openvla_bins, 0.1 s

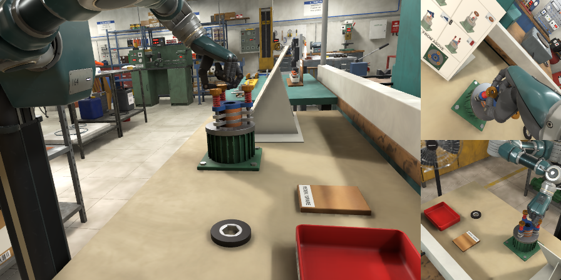R 29 -119 754, 6 96 28, 100 -4 -6, 10, tips 16 29 106, 18 64 107, 6 45 63, -10 43 56, -22 41 51. Base. Camera 264, -7 -96 -28

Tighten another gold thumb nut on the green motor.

128 128 128 130 162 138 0 128 128 128 128 128 128 128 128 128 128 128 128 128 128 128 128 128 128
